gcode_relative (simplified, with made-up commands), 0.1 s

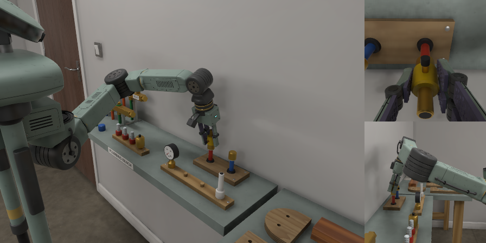R 690 -243 107, 31 -1 -95, 6 100 1, 30. Camera -35 -783 542, 67 64 -37, 69 -72 1

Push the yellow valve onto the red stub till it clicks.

G91 G1 X0.9 Y-0.4 Z-6.0 A0.0 B0.0 C0.0 S0.2
